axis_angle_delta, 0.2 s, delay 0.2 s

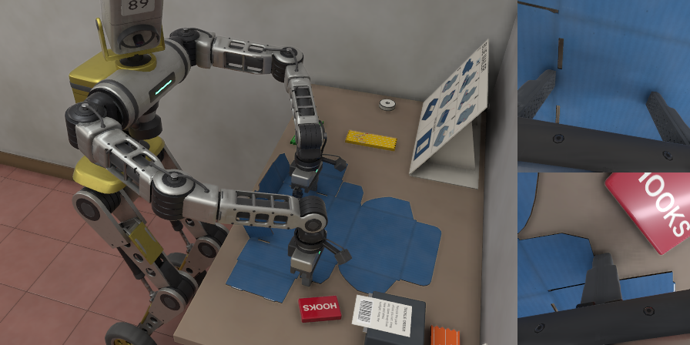R 595 -209 12, 0 0 -100, 2 -100 0, 0. L 495 51 15, 1 0 -100, -1 -100 0, 109. Base. Camera 833 -992 985, -32 71 -63, 91 41 -1

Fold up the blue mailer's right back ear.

right position: 0.1 0.7 2.0; rotation: 0.98 0.18 0.01 0.2; gripper: 0.0
left position: -0.2 0.0 -1.5; rotation: 0.16 0.62 -0.77 0.8; gripper: 11.0
base: 0.0 0.0 0.0
